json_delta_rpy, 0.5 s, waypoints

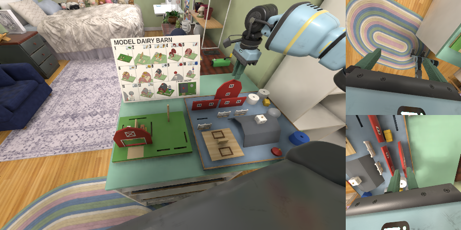R 589 -454 159, 0 0 -100, 98 -18 0, 18. L 403 397 205, 0 0 -100, 0 -100 0, 110. Base. Head -18 50. Camera 198 -24 475, 61 -20 -77, -31 -95 0

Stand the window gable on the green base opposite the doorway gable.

{"right": {"position": {"x": 1.5, "y": 1.0, "z": -46.3}, "rotation": {"roll": 0.0, "pitch": 0.0, "yaw": 0.5}}, "base": {"forward": -0.1, "left": -0.1, "turn_left": 0.0}}
